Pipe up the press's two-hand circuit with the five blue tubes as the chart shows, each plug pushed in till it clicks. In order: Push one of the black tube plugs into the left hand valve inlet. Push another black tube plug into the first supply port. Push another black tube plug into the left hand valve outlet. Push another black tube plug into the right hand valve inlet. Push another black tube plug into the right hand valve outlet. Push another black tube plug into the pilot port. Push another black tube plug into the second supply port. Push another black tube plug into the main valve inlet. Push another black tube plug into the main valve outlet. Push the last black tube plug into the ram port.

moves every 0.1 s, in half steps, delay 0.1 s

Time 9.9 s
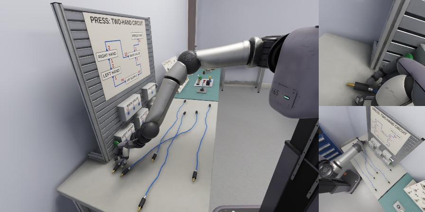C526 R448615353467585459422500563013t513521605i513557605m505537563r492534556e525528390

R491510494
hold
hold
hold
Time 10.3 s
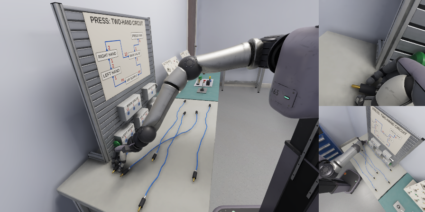C526 R445618352467585459422500563013t513521605i513557605m505537563r492534556e525532387

R502502499
R502504499
R502504499
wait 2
Rt499506500i500497500
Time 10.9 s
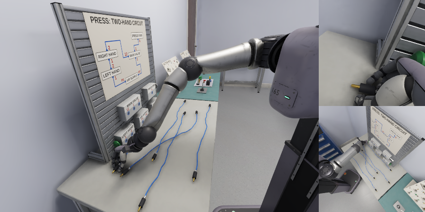C526 R445618352467585459422500563013t514521605i513557605m505537563r492534556e525533387

Ri500496500
Rt499506500i500496500
Rt498506499i500496500
Rt498506499i500496500
Ri500495500
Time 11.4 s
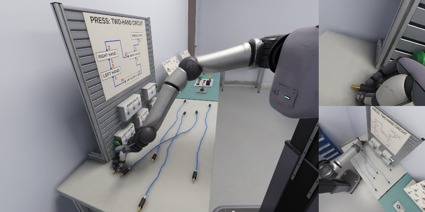C526 R445618352467585459422500563006t514526605i513554605m505537563r492534556e525533387

Rt499504499i500496499
Rt500513495i502487495m500500498r500500498
Rt502521491i504479490m500500497
Rt502524489i504477489r500500497
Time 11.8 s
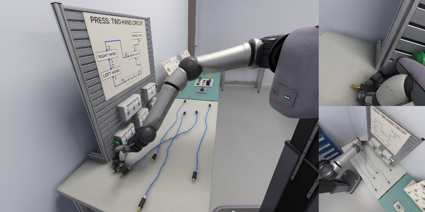C526 R445618352467585459422500563003t513528604i513551605m505537562r492534555e525533387

Ri504478490m500500497
Rm500500497r500500498
Rr500500498
Rm500500497r500500498
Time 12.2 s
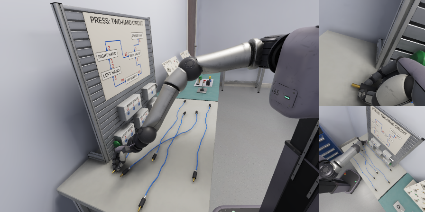C526 R445619352467585459422500563001t514530604i514550605m505537559r492534552e525533387

hold
Rm500500497r500500498
hold
R503490498502502499500
R508474497500508497500t502522490m500501498r500501498
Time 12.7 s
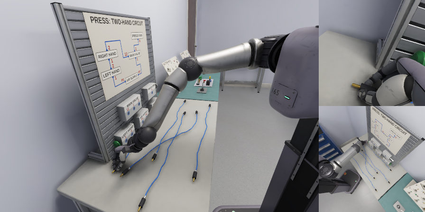C526 R445619352467585459422500563001t514530604i514550605m505537555r492534549e525533387

R522456496499520496500t502519492i503480491
R536444495497534492500t501512496i501487495
R554438495496548491500t501510497i501489496r500501499
R565438497492558489500t501513495i501486495
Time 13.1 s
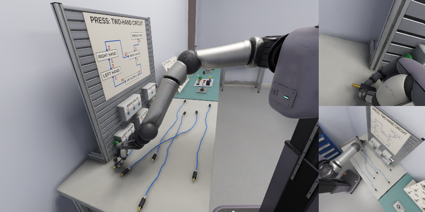C526 R449612352464586463431503573002t514529604i513551605m505538553r492535548e524527387

R576442501490564487500t502517494i503485494r500501499
R578448504490566487500t502519493i503482493
R580456510489568488500t503521491i504480491
R578464517487568490500t502523490i504478490e504478515
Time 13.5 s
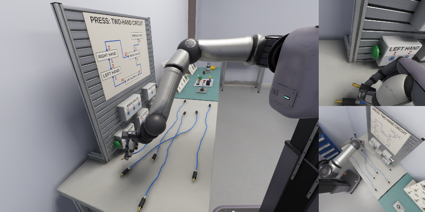C526 R461603352458586472462512592002t514530604i513550605m505538553r492536547e525517388

R576474528486568491500e506484528
R567482540486568491500e505492531
R546496555485568494500e505504534
R522510566484568495500
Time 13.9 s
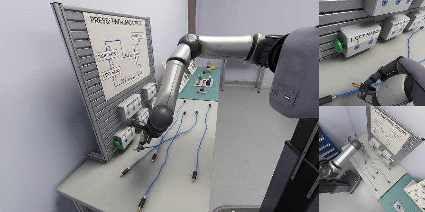C526 R473598358453587482501521598001t514530604i514550605m505538553r492536547e526514392

R492524570483568498500
R468530568484566499500t502516494i502484494
R456530558487558500500t501509497i500490497
R452526546488548501500t501512496i500488496
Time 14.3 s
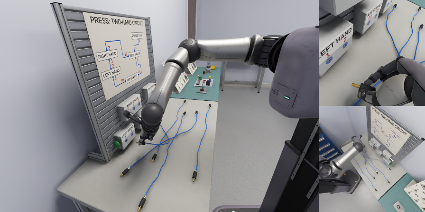C526 R471602370450586493538530587002t514530604i515551605m505538553r492536547e526518397

R458518531491534502500t502514495i501485494
R467512519496522501500t502517493i503483493
R483506510t502520492i503481492
Rt501513495i501488495
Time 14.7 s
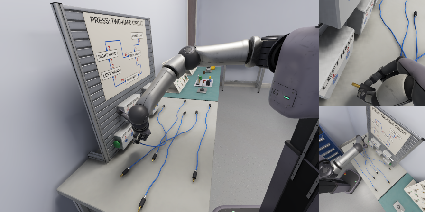C526 R464606375449586499555534577002t515530604i514550605m505538553r492536547e526524395

Rt500510497i501491497
hold
hold
R490500500501486504500
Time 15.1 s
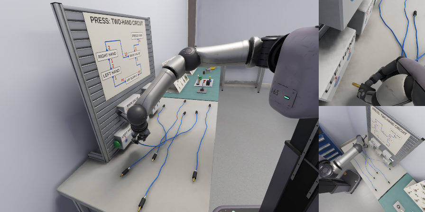C526 R463606376449586499555533576002t515529604i513551605m505538553r492536547e525525394

R482500503502476509500
R478500507502476506500
R476498508501486504500
R480498507
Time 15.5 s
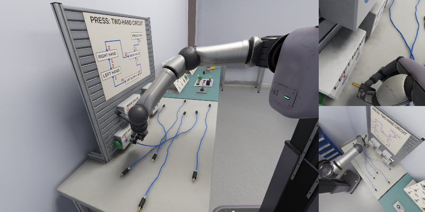C526 R460606377446584494546535582002t515529604i513551605m505538553r492536547e526525395

R484498505
R488498504
R491498502
R496498501
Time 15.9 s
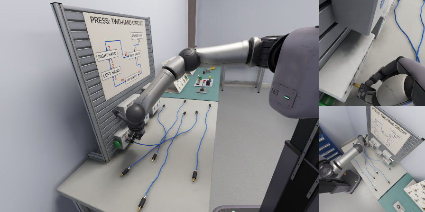C526 R457606378446584494545535582002t515529604i513551605m505538553r492536547e526526394

hold
hold
Rt501512495i502487495
Rt502515494i503485494
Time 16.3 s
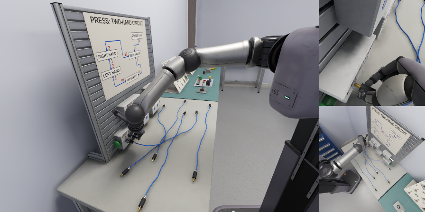C526 R457606378446584494544535583002t514530604i513551605m505538553r492536547e525526394

Rt502517493i503483493
R497498500t502518493i503482493
R493498500i503482492
R490498503t502515494i503485494
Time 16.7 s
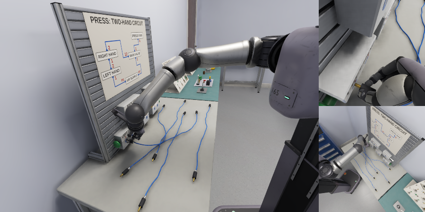C526 R457606378446584494544535583002t514530604i513550605m505538553r492536547e525526394

R484498505t502516494i503484494
R484498505t502515494i503485494
Rt502514495
hold
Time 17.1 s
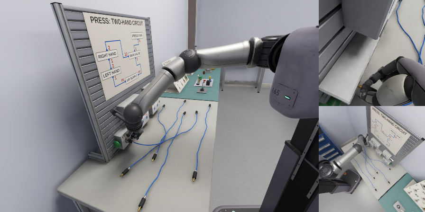C526 R455606379446584494545535583001t513531604i514551605m505538553r492536547e525527393

R494500502
hold
Rt505512496i502485495
hold
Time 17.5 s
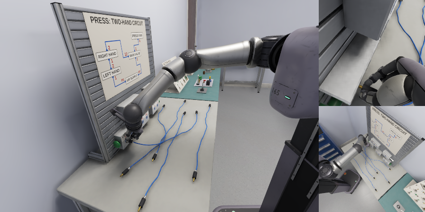C526 R455606379446584494545535582001t512531604i514551605m505538553r492536547e525527393

Rt504509497i501490496
R496500501t501503499i500497499
R500500500t500499500i500501500
R514502495502498503500t500498500i500502500
R528502491504494509500i500501500
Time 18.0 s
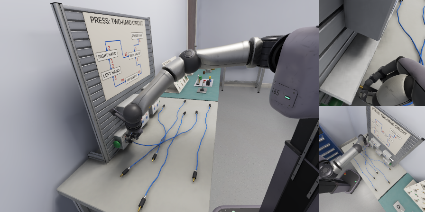C526 R455606379446584494544535583003t512530604i514552605m505538553r492536547e525527393

R542504486506490515500
R549504486509488518500
R537502490505490514500i500499500
R521500494503494508500
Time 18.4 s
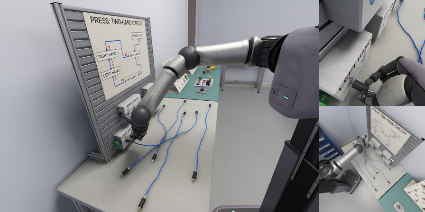C526 R460607377440580494538535586005t512528604i514553605m505538553r492536547e526524396

Rt500498500m500499503r500499503
R503500498i499500500m500500505r500499504
Rt500497501m500500505r500500505
Ri499501500m500500503r500499505
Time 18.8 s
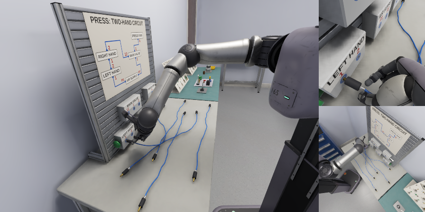C526 R462607377438578493534535587005t512527604i514553605m505537555r492535549e526522398

Rm500500502r500499504
Rt500505500i500495500m500499505r500499504
Ri500495500
Rt501506500i501495500
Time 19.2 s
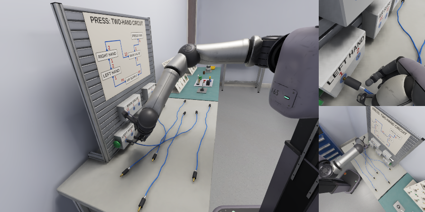C526 R462607376438578493535535587007t512526605i513553605m505537559r492534554e526522398

Rt501504499i501497499
Rt501508497i501492497m500500498r500500498
Rt500503499i500497499m500500499r500499500
Rt501507498i501493498m500500498r500500498
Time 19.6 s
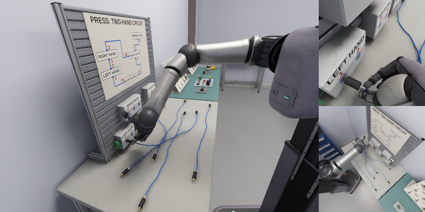C526 R462607376438578493535535587000t513532604i514547605m505536562r492534555e526522397

Rt501513495i502488495m500500497r500500498
R500498500t502514495i503486495
R494498502m500500497r500500498
R488496504m500500497r500500498
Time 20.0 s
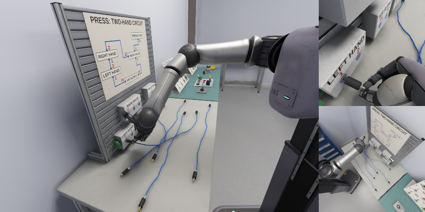C526 R462607377438578493535535587000t514532604i516545605m506536559r492534553e526522397

R479496506t500515494r500500498
R473498507m500500497r500500498
R468496507t502510496i498488495r500500498
R463496507t502508497i498490495m500500498r500500498
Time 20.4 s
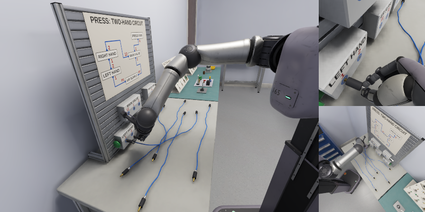C526 R461607377439579493535535587000t511535603i517545605m506536555r492534550e526523397

R465498506t503507498i499491496m500501498r500501498
Rt505505499i501492497r500501498
Rt506506498i502490496
Rt505508497i502488495r500501499
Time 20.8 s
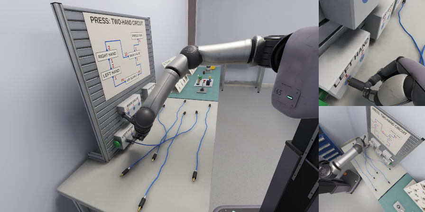C526 R460607377439579493535535587000t508536603i514546605m506537553r492535548e526524396

Ri502489496r500501499
R476500508t505509497i502488495
Rt505511496i502486494
hold
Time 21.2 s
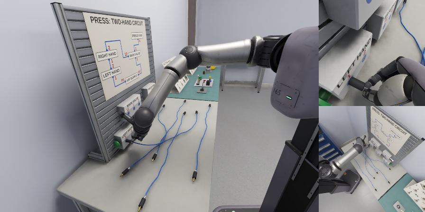C526 R459607377439579493535535587000t509536602i514546605m506538553r492536547e526524396

hold
R476498505
hold
R473498507
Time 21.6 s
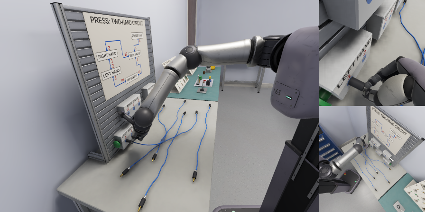C526 R459607377439579493535535587000t509536602i514546605m506537553r492536547e526524396

hold
hold
hold
hold
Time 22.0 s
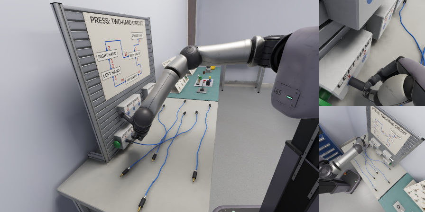C526 R459607377439579493535535587000t509536602i514546605m506537553r492536547e526524395

hold
R488500501t505510497i502487495
R503496498t504503499i501494497m500500502r500499502
R520484503503494498500t504490502i500506500m500500504r500499504
R534470512508486491500t504482502i499514500m500499505r500498508
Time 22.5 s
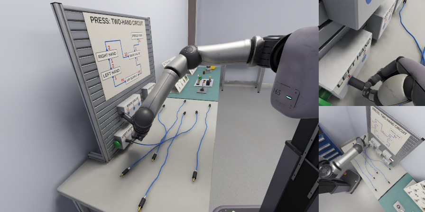C526 R459607377439579493535535587000t509536603i514546605m506537553r492536547e526524396

R552462533521474482500t503482502i499515501
R564464552537466475500t501488500m500500502
R563474565550462473500t500495500i500504500m500500502
R558484569555460474500t500499500m500500504
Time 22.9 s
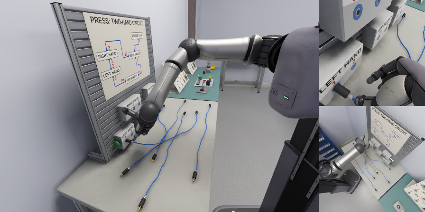C526 R466602382446584495526523594017t513519605i513560605m506537558r492534555e527516402

R551490569559456479500
R548494569558454481500
R546496568556450488500
R545498571553446491500
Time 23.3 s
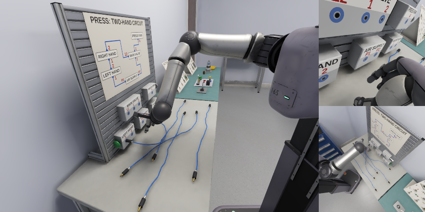C526 R476600394458590512502488599019t513517605i513561605m506537562r492534555e529511403

R544500572548440491500e512480523
R543502575543438491500e515480526
R540502577537434490500e519476533
R538502579532432486500
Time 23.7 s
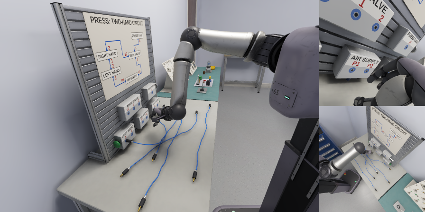C526 R484600407457587523468461587019t513518605i513561605m506537562r492534555e531507406

R537502577527432483500
R536502578524432479500
R534502579523432473500
R532504581525434469500
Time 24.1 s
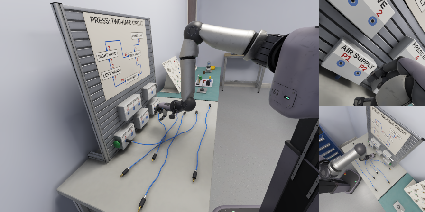C526 R490601421456587520435453559019t513518605i513561605m506537562r492534555e535502412

R531504582525436467500
R529504583527438463500
R526504585531442462500
R524504587536444461500
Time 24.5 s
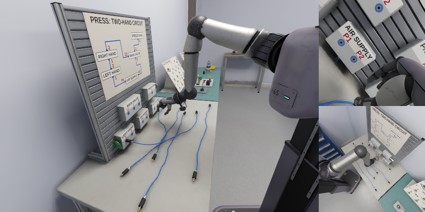C526 R495602435466592518410462523019t513518605i513561605m506537562r492534555e540498417

R523506588540446463500
R522508591543448468500
R522510596547448473500
R521512602550448480500
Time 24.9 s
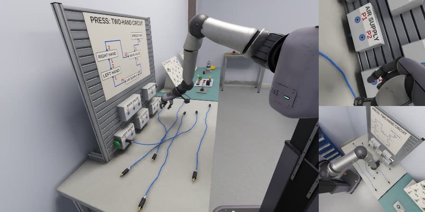C526 R499603450479593529403482486019t513518605i513561605m506537562r492534555e541497418

R517514607550448490500
R516518608546448498500
R510522600536452505500
R504522586527458510500
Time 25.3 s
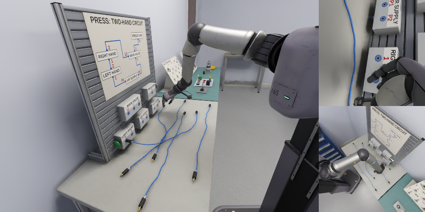C526 R502606469474584548411499454019t513518605i513561605m506537562r492534555e540506422

R499520563517470510500
R497518542510480507500
R497510522
R499504508504496502500
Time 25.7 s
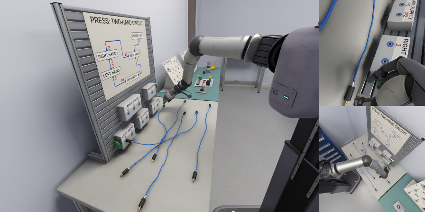C526 R502610482460576551422502437019t513518605i513561605m506537562r492534555e544518428

hold
hold
hold
hold
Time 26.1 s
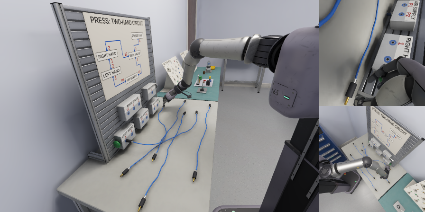C526 R502610483459575552424503436019t513518605i513561605m506537562r492534555e544519429

hold
hold
R500498497
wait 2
R494508509500498500500
R487516522
R484524532
R482526533500498500500
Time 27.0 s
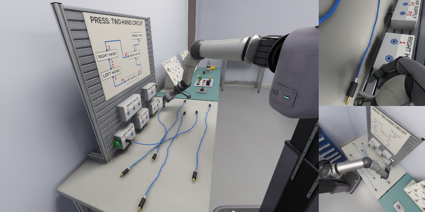C526 R501612484458575551424502435019t513518605i513561605m506537562r492534555e545522430

R485526524
R488522511
R495518504
R497512500
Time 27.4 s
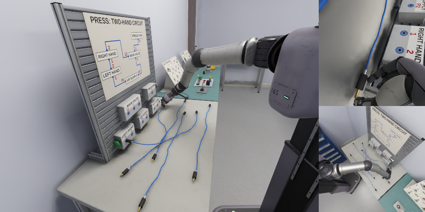C526 R498616489458575551425503434019t513518605i513561605m506537562r492534555e547531431

R503506498
R509500496
R521498492
R533498488
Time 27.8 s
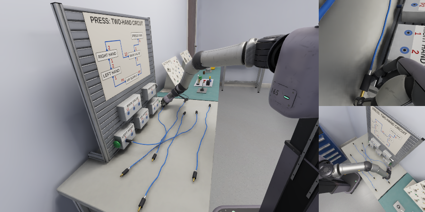C526 R498618489458575551425502434019t513518605i513561605m506537562r492534555e548533432

R542498486
R545496487
R530494490
R515490494
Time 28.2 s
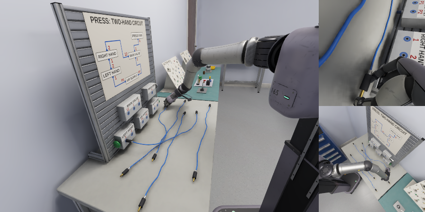C526 R504618488458575551425502434019t513518605i513561605m506537562r492534555e548529432

R503482498
R499474498499504498500
R495468494497522500500
R494468489496542498500
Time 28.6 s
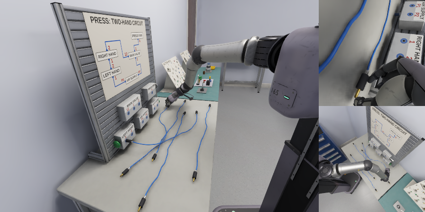C526 R506616487458575551424502435019t513518605i513561605m506537562r492534555e547526432

R490470480493560498500
R490474473492572496500
R489478468490578497500
R491484467489580498500
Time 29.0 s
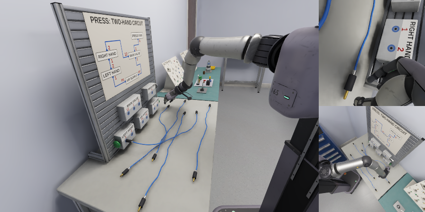C526 R505611485476577558408501460019t513518605i513561605m506537562r492534555e543516428

R491488464490580500500
R490490463491578502500
R491496467491566502500
R494500475494550502500
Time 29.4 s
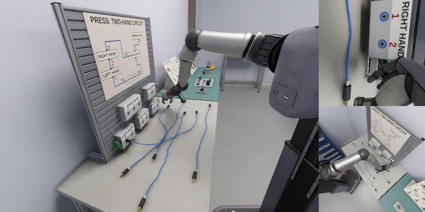C526 R504609480504581558400500506019t513518605i513561605m506537562r492534555e536509417

hold
R500500493498514501500
R500498497
hold
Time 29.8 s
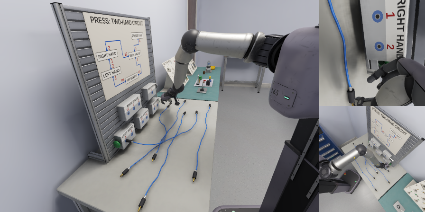C526 R503610477515583554404500527019t513518605i513561605m506537562r492534555e532510409

hold
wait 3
R503498500
hold
hold
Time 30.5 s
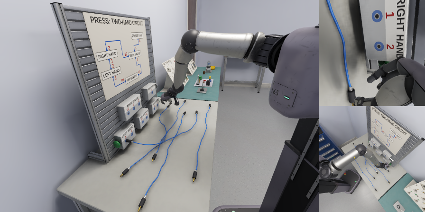C526 R503610477516583553404500528019t513518605i513561605m506537562r492534555e531510409

hold
hold
R502506506502510499500t500502500
R505514514502520499500t500507499i500495500m500500499
R506526521503528500500t500504500i500497500m499500500
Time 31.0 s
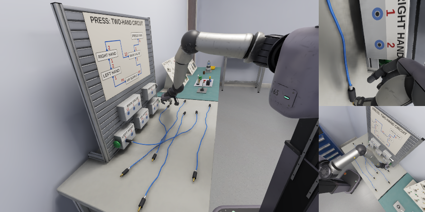C526 R503610478518583553405500531018t513518605i513561605m506537562r492534555e531511409

R508532524503528500500t500504499i500497499
R508534524501522502500t501509498i501492498m500500499r500500498
R506530521500512500500t500502500i500497500m500500501r500500501
R505524516500506500500t500506499i500493499m500500499r500500499
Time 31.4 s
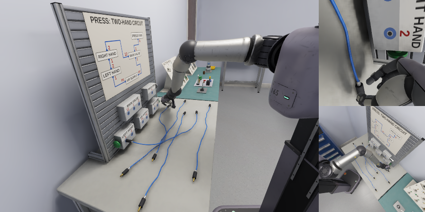C526 R505616482525583551411500545007t513526603i514554604m505537561r492534554e529519406

R504516512t499494501i499504501m500500501r500500501
Rt499495501
hold
hold
